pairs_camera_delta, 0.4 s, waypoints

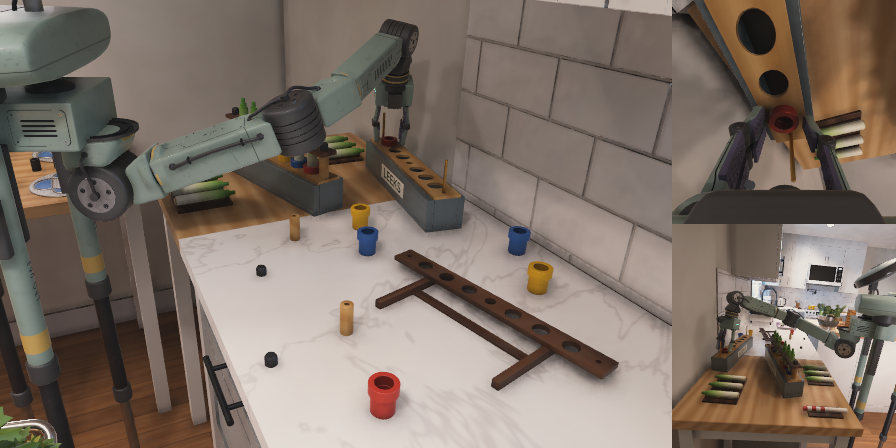R 130 -218 1382, -1 72 69, -100 0 -1, 48. Base. Camera 512, 1 -90 -44

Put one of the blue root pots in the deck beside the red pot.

position x=-5 y=-25 z=-53 rotation rx=-1.5 ry=+0.0 rz=+0.1 grip=+14 | base forward=+0 left=+0 turn_left=+0.0
